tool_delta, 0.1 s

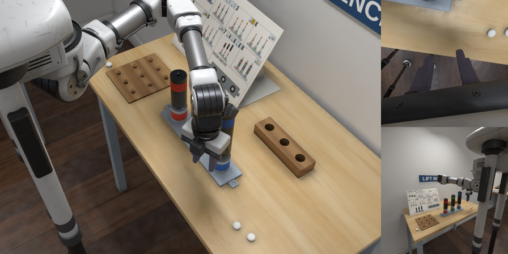R 40 914 683, -1 100 1, 82 1 -58, 38. Base. Camera 1074, 0 75 66, 100 0 0

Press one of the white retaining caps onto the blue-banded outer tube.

R490541535499499501500 B500500500
